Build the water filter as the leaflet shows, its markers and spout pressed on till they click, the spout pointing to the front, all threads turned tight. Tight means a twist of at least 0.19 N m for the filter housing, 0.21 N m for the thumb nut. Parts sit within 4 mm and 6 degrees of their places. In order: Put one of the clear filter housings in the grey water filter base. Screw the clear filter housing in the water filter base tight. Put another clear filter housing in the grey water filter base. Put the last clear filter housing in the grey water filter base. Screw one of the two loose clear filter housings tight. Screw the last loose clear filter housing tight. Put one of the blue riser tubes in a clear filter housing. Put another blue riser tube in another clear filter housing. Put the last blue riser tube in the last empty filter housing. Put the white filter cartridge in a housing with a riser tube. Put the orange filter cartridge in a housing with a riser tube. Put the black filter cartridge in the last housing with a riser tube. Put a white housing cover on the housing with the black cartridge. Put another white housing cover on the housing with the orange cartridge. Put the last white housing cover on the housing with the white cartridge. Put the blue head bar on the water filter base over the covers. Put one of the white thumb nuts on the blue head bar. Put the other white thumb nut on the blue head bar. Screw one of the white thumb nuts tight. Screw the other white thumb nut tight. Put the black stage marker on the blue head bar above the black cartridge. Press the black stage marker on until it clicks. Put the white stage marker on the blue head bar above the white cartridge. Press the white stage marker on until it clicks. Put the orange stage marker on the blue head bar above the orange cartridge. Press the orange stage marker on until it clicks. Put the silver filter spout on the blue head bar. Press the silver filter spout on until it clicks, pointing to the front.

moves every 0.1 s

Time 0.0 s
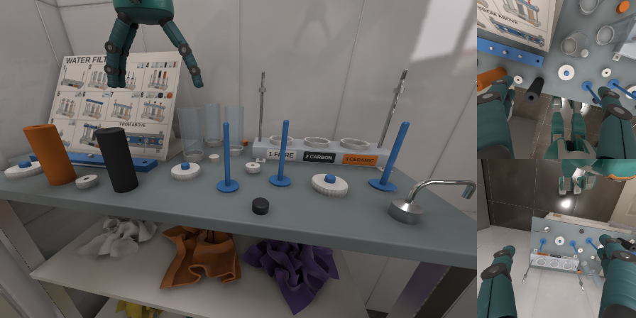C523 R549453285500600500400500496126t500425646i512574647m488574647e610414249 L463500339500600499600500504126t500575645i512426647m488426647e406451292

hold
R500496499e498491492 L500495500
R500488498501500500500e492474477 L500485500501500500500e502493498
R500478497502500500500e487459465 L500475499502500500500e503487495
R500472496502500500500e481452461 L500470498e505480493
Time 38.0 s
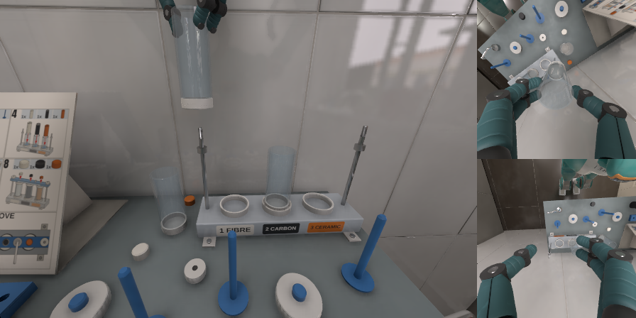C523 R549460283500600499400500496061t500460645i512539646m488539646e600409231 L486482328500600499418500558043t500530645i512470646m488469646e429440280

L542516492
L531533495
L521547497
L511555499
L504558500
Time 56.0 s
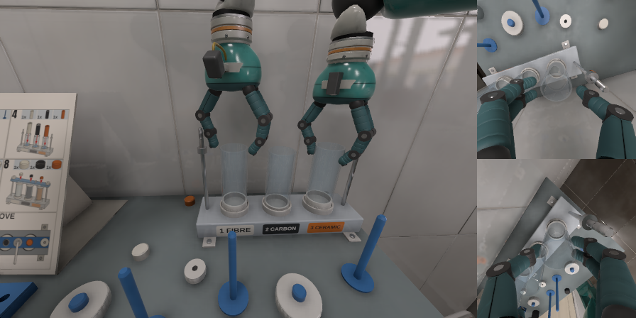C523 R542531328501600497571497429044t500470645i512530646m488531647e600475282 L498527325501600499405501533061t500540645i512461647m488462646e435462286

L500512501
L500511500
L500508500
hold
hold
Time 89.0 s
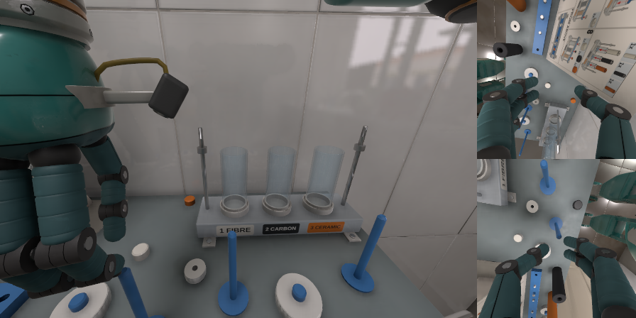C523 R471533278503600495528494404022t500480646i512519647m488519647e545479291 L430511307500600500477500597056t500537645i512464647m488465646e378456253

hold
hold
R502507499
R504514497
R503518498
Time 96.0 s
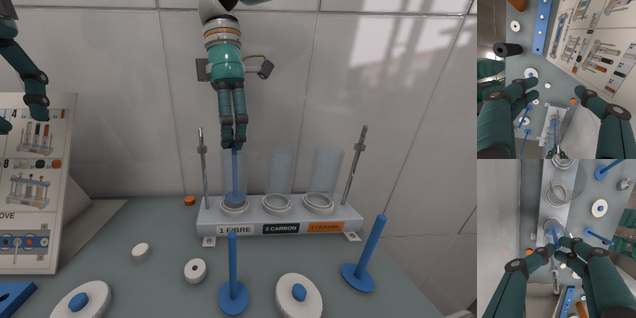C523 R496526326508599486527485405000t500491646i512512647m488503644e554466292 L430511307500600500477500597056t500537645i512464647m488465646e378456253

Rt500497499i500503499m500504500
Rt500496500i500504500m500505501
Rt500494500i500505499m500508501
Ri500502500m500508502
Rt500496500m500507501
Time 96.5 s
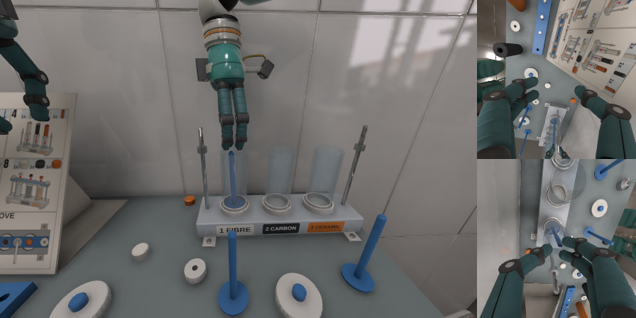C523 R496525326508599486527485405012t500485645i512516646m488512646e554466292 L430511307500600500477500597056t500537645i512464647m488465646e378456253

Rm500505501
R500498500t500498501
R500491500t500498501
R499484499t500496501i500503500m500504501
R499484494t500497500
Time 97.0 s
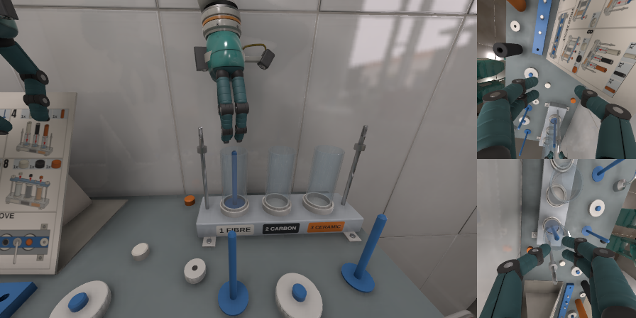C523 R496521326508599487527485405018t500481646i512517646m488517646e554464292 L430511307500600500477500597056t500537645i512464647m488465646e378456253

R500489485
R500498471501500500500
R500506458502500501500
R501516451502500502500
R502522449502500502500
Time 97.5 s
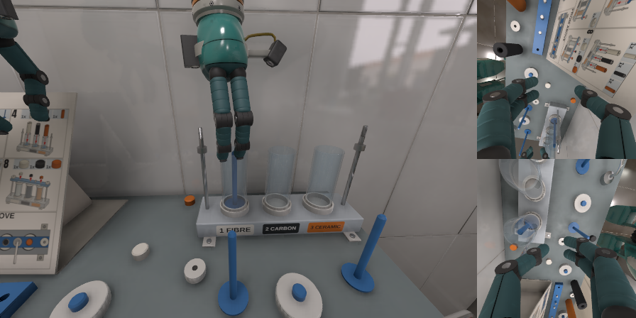C523 R496524307506599490527489404022t500480645i512519647m488519647e564463292 L430511307500600500477500597056t500537645i512464647m488465646e378456253

R501524449503500502500
R501521454503500502500
R501516464
R500510477500500501500
R499504489
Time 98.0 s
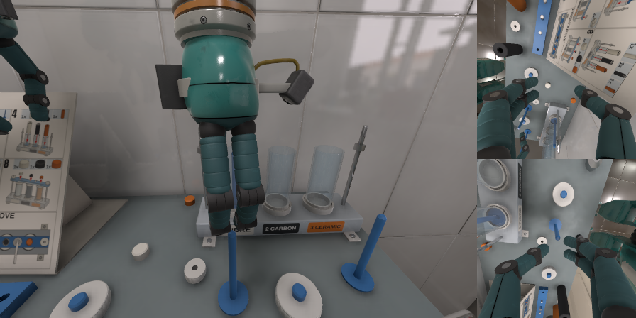C523 R497532288503600494527494404022t500480645i512519647m488519647e570467292 L430511307500600500477500597056t500537645i512464647m488465646e378456253

R500501496
hold
hold
R500508501
R501516502
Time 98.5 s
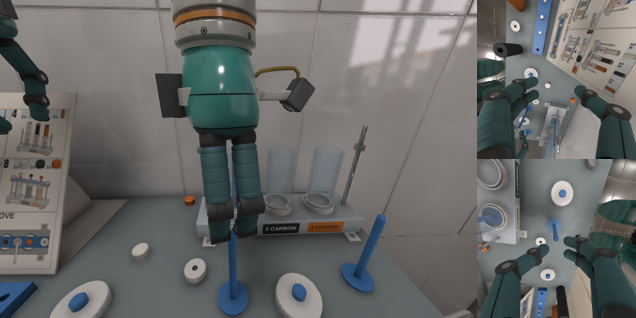C523 R497535288503600494527493404022t500480645i512519647m488519647e570468292 L430511307500600500477500597056t500537645i512464647m488465646e378456253

R501519501
R500518500
R499511500
hold
hold
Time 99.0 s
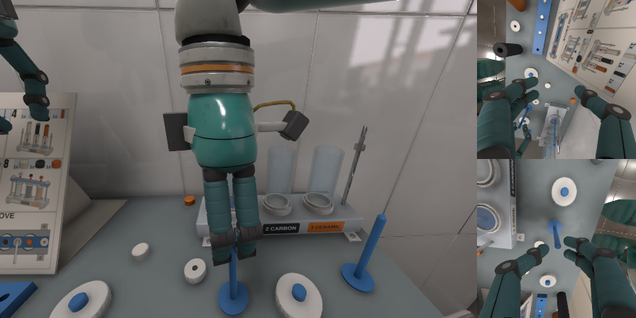C523 R497540288503600494527493404022t500480645i512519647m488519647e570472292 L430511307500600500477500597056t500537645i512464647m488465646e378456253

Rt500504500i500496500m500495500
Rt500505500i500495500m500494500
Rt500505500
Rt500505500i500495500m500494500
Rt500505500i500495500m500494500
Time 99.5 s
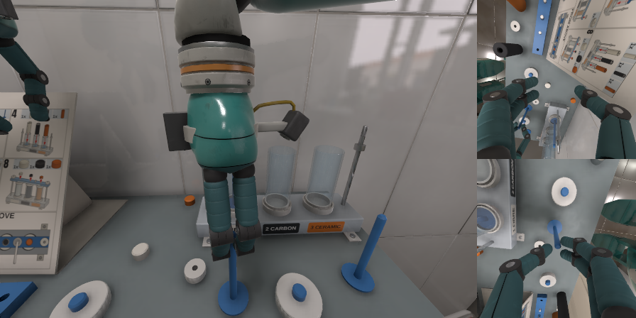C523 R497540288503600494527493404010t500486645i512514647m488512647e570472292 L430511307500600500477500597056t500537645i512464647m488465646e378456253

Rt500505500i500495500m500494500
Rt500505500i500495500m500494499
Rt500505500i500495500m500495500
Rt500502499i500498499m500498499
Rt500504497i500495497m500497498
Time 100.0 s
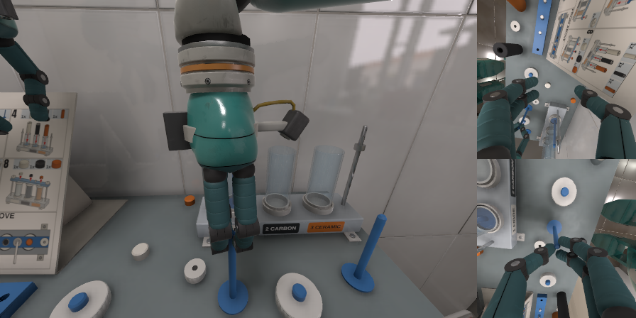C523 R497540288503600494527493404001t500490646i512511647m488505647e570472292 L430511307500600500477500597056t500537645i512464647m488465646e378456253

Rt500507496i500493496m500495497
hold
Rt500507497i500493497
hold
Ri500492497
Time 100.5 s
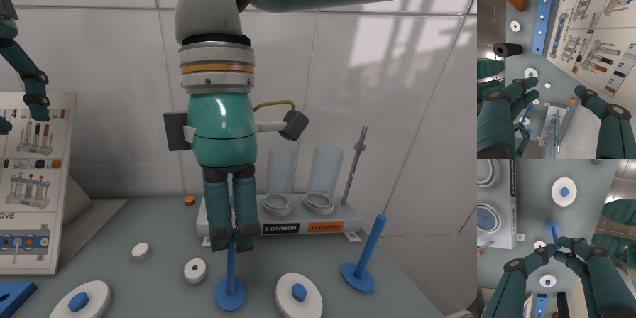C523 R497540288503600494527493404000t500491645i512511646m488502644e570472292 L430511307500600500477500597056t500537645i512464647m488465646e378456253

hold
hold
R501490502
R503477504
R506462510
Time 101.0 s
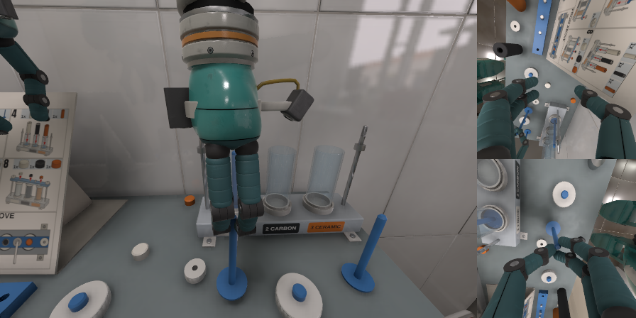C523 R498534289503600494527493404000t500491645i512510646m488502644e571469292 L430511307500600500477500597056t500537645i512464647m488465646e378456253

R510452517
R513447522
R515446525500500500500
R516447529
R518451532
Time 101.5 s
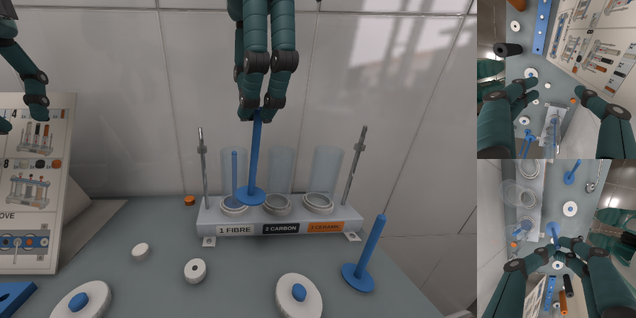C523 R505505303503600494527493404000t500491645i512510646m488502644e577455289 L430511307500600500477500597056t500537645i512464647m488465646e378456253

R520457536
R522465539
R522481538
R520496535
R517506529
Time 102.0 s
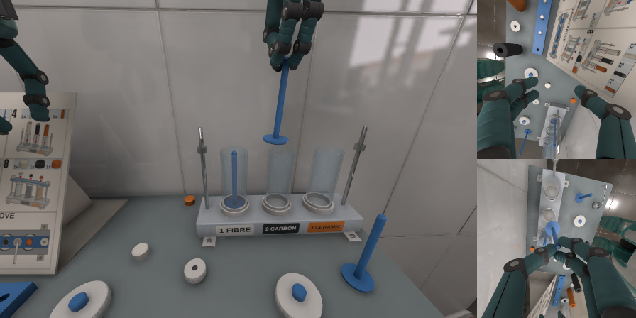C523 R516494322503600493527493404000t500491645i512510646m488502644e578450288 L430511307500600500477500597056t500537645i512464647m488465646e378456253

R512508521
R506505511
R502502503
hold
hold
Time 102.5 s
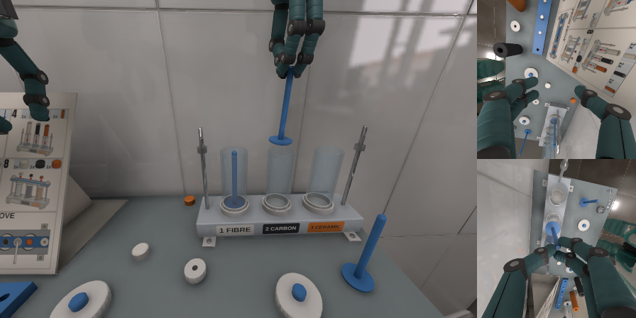C523 R519496327503600494527493404000t500491645i512510646m488502644e578451288 L430511307500600500477500597056t500537645i512464647m488465646e378456253

R500503502498500499500e494497500
R500505504495500497500e488496501
R499507504495500497500e487497502
R499510503496500498500e490500503
R500513502498500499500
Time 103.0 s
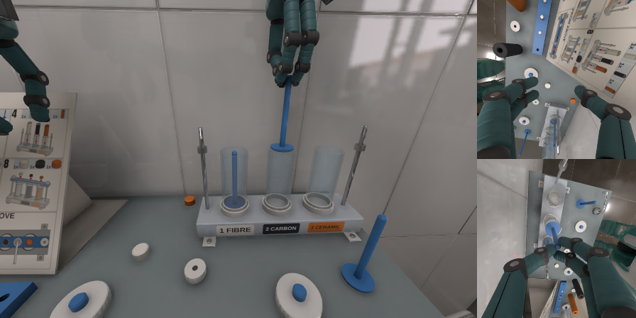C523 R519499328507599486527485405000t500491645i512510646m488502644e574450289 L430511307500600500477500597056t500537645i512464647m488465646e378456253

R501518501
R500524500
R500526500t500505498i500491496
R500527500
R500527500
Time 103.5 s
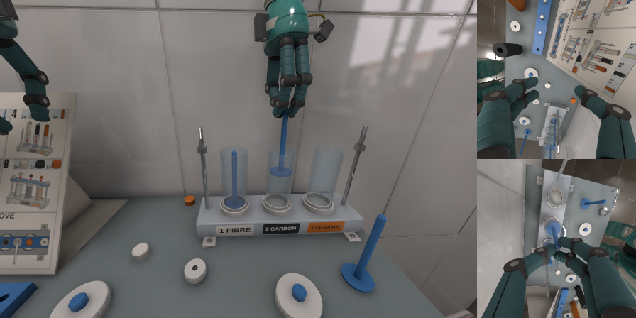C523 R519513328507599486527485405000t500491645i512510646m488502644e575456290 L430511307500600500477500597056t500537645i512464647m488465646e378456253

R500527500
R500527500
R500524500
R499519500
R499511500
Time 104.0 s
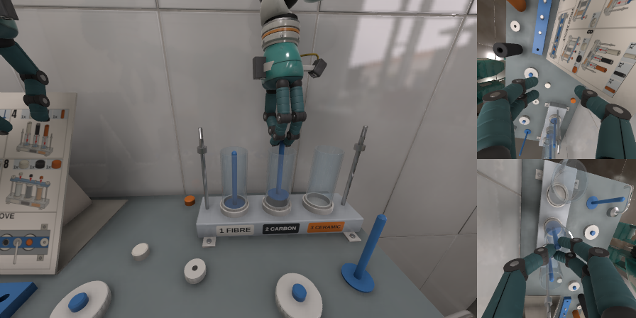C523 R519525328507599486527485405000t500491645i512510646m488502644e575463291 L430511307500600500477500597056t500537645i512464647m488465646e378456253

hold
R501500500
hold
hold
hold
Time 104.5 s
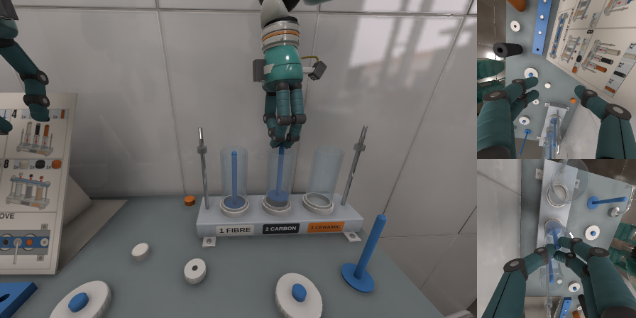C523 R519526328507599486527485405000t500491645i512510646m488502644e575464291 L430511307500600500477500597056t500537645i512464647m488465646e378456253

Rt500503499i500496499m500499500
Rt500499500i500499500m500499500
Rt500498500i500502500m500502500
Rt500497500i500503500m500503500
Rt500497500i500504500m500505500
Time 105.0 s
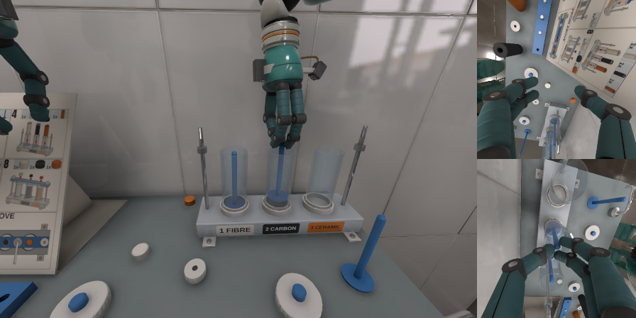C523 R519526328507599486527485405002t500488645i512513647m488503644e575464291 L430511307500600500477500597056t500537645i512464647m488465646e378456253

Rt500495500i500505500m500510501
Ri500503500m500510501
Rm500509502
Rt500497501
Rt500497501m500503501
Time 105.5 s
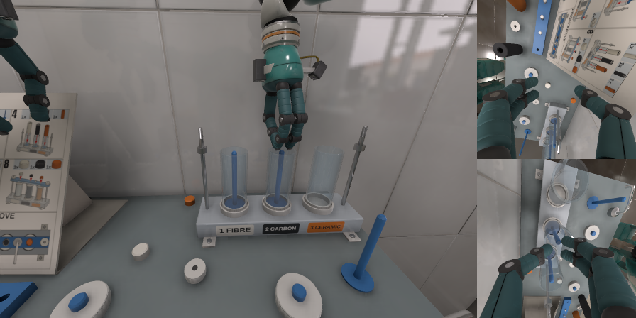C523 R519526328507599486527485405013t500485645i512516647m488514646e575464291 L430511307500600500477500597056t500537645i512464647m488465646e378456253

R500495500t500496501
R500487500
R502483497t500496500i500503500m500504500
R507485490501500500500
R515493479
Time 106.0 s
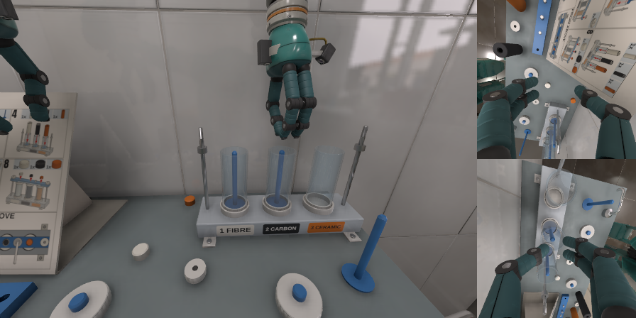C523 R521519325507599487527486405021t500480645i512518647m488518646e578460290 L430511307500600500477500597056t500537645i512464647m488465646e378456253

R524503468501500501500
R530513461502500502500
R532520458503500502500
R532523458503500502500
R531522459502500501500
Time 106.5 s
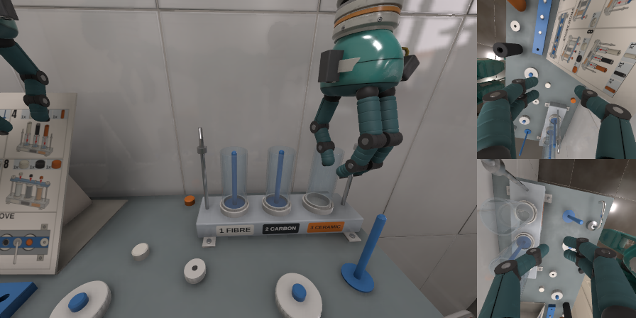C523 R537528304504600493527492404022t500480645i512519647m488519646e602461280 L430511307500600500477500597056t500537645i512464647m488465646e378456253

R526518465502500501500
R518512475
R511507485
Re504497496
R500501499500500500500
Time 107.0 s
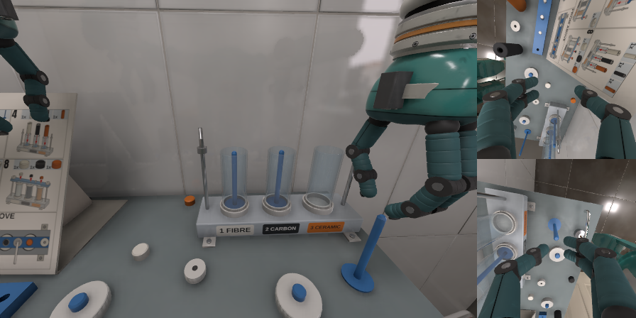C523 R544533295503600494527494404022t500480645i512519647m488519646e613462272 L430511307500600500477500597056t500537645i512464647m488465646e378456253

hold
R500500500
R501504501
R501511502499500500500
R500517501
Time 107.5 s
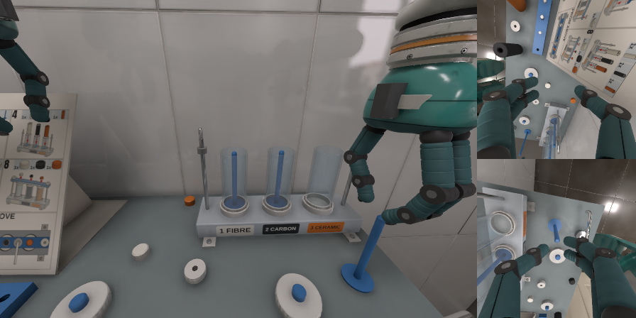C523 R544536295503600494527493404022t500480645i512519647m488519646e613463273 L430511307500600500477500597056t500537645i512464647m488465646e378456253

R500518501
R500514500
hold
R500501500
hold
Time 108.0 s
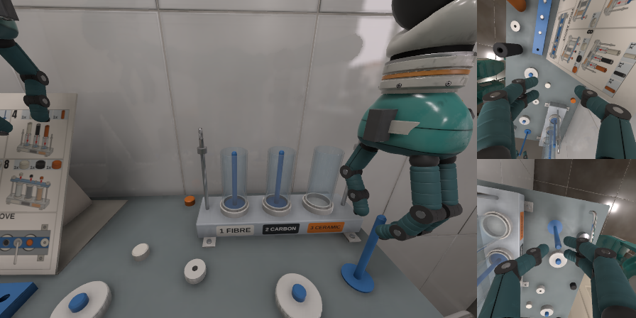C523 R544541295503600494527493404022t500480645i512519647m488519646e612466273 L430511307500600500477500597056t500537645i512464647m488465646e378456253

Rt500504500i500495500m500495500
hold
Rt500504500i500495500
Rt500504500i500495500m500495500
Rt500504500i500495500m500495500
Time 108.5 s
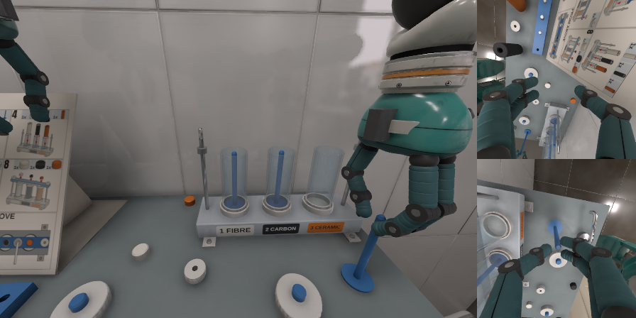C523 R544540295503600494527493404011t500485645i512513647m488513647e612466273 L430511307500600500477500597056t500537645i512464647m488465646e378456253

Rt500504500i500495500m500495500
Rt500504500i500494500m500495500
Rt500504500i500494500m500495500
Rt500499500i500499500m500495500
Rt500501500i500497499m500499500
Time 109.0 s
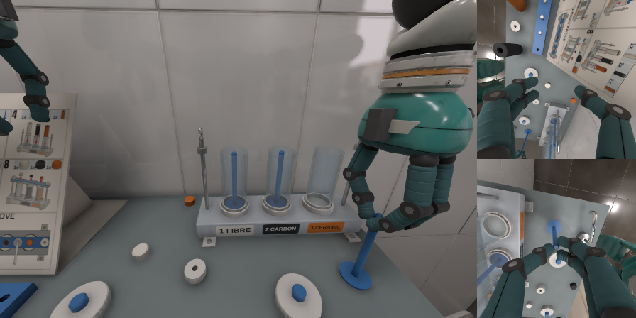C523 R544540295503600494527493404003t500487646i512509648m488506647e612466273 L430511307500600500477500597056t500537645i512464647m488465646e378456253

Rt500505498i500495498m500498499
Rt500509497i500493497m500497498
Rt500509496i500492496m500496497
Rt500509496i500491496m500496498
Ri500490496m500497499
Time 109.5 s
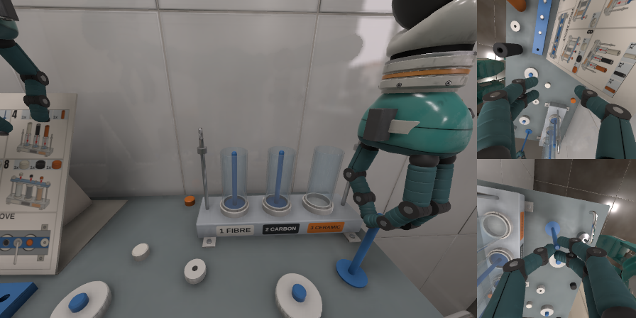C523 R544540295503600494527493404000t500490645i512509647m488502644e612466273 L430511307500600500477500597056t500537645i512464647m488465646e378456253

Rt500507498
hold
R500495500
R500486500
R500471501
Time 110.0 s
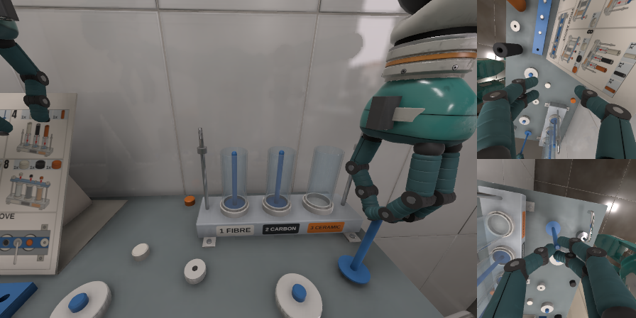C523 R544536295503600494527493404000t500491645i512509647m488502644e612465273 L430511307500600500477500597056t500537645i512464647m488465646e378456253

R500457503
R499447508
R499445513e495473498
R498445519
R498447524
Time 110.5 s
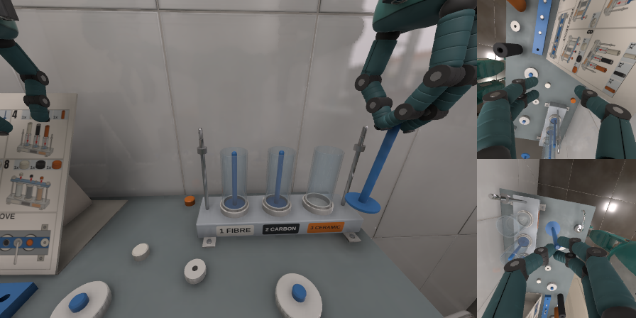C523 R544508302503600494527493404000t500491645i512509647m488502644e611452272 L430511307500600500477500597056t500537645i512464647m488465646e378456253

R497453530
R496460537
R496475540
R496491539
R497503534
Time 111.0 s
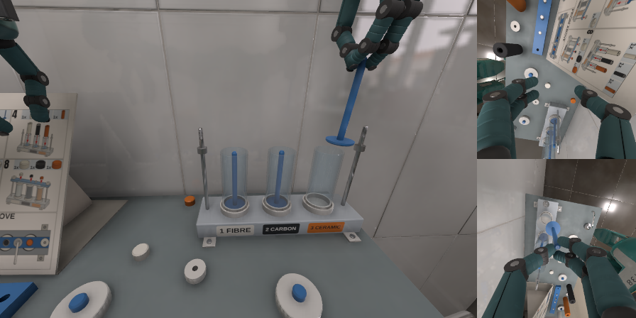C523 R542494322503600493527492404000t500491645i512509647m488502644e599447278 L430512307500600500477500597056t500537645i512464647m488465646e378456253

R498508527
R499508516
hold
R500501501
hold
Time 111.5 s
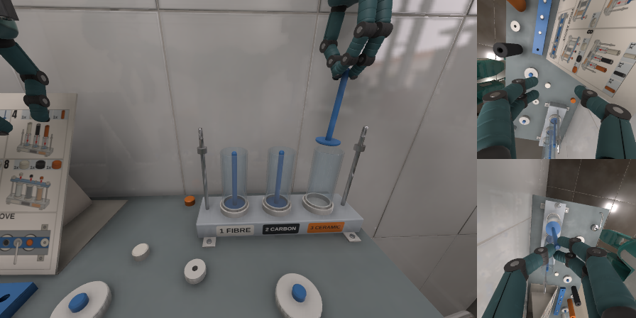C523 R541496328503600493527493404000t500491645i512509647m488502644e595449281 L430511307500600500477500597056t500537645i512464647m488465646e378456253

hold
R500502502498500500500
R501504503496500499500
R501506503496500499500
R501508503497500499500
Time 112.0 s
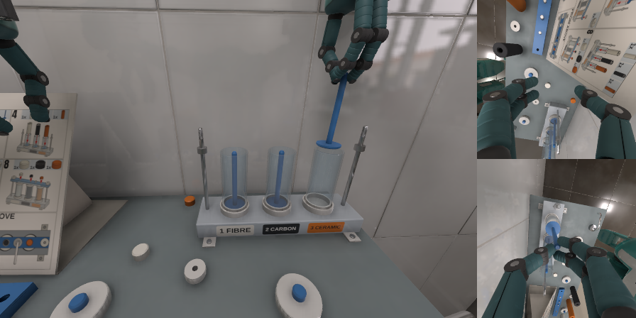C523 R542498329504599489527488404000t500491645i512509647m488502644e593450283 L430511307500600500477500597056t500537645i512464647m488465646e378456253

R501514502498500499500
R501520501
R500524500
R500526500
R500528499
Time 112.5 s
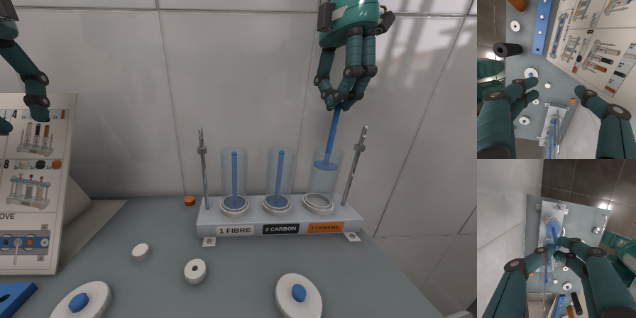C523 R542510329505599487527487405000t500491645i512509647m488502644e593455284 L430511307500600500477500597056t500537645i512464647m488465646e378456253

R500527499
R500527499
R500528500e503510501
R499525500500500501500e502508501 Le500497500
R500519500
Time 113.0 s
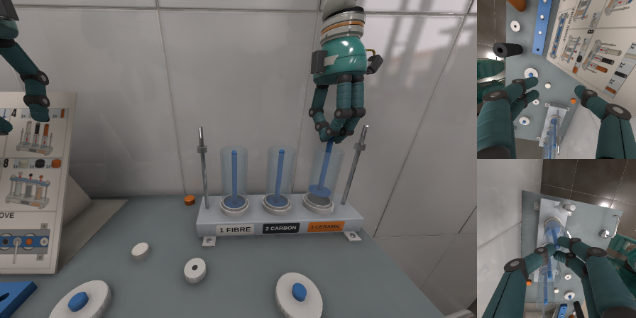C523 R542524329504599487527487405000t500491645i512509647m488502644e594461285 L430511307500600500477500597056t500537645i512464647m488465646e378455253

R500510500
hold
hold
hold
Rt500503499i500494498
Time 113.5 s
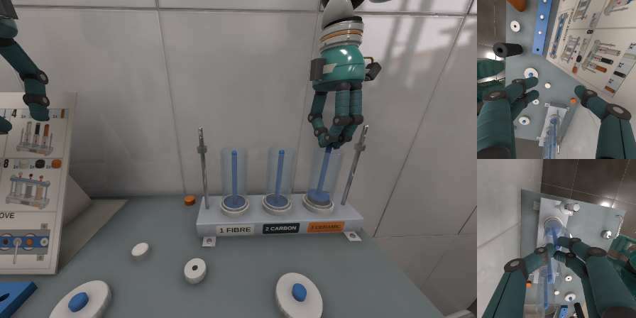C523 R541526329504599487527487405000t500491645i512509647m488502644e595463285 L430511307500600500477500597056t500537645i512464647m488465646e378455253

Rt500501500i500499500m500499500
Rt500498500i500502500m500502500
Rt500497500i500503500m500503500
Rt500496499i500504499m500505500
Rt500493500i500506499m500510501
